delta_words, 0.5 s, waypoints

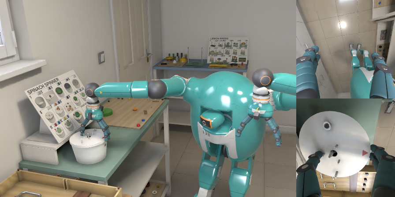R -297 649 1347, -7 100 2, 95 7 -31, 119, tips 0 -69 146, 12 68 147, -12 68 147. L 390 541 1036, 0 100 0, -84 0 54, 126, tips 0 75 145, 12 -74 147, -12 -74 147. Base. Camera 775, -2 33 94, 100 5 0

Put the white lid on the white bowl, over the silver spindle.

R left 1 down 1 away 3 tipaway 1 cw 1 tipleft 1 close 15t500506501i500496501m500495501 L right 0 B500500500
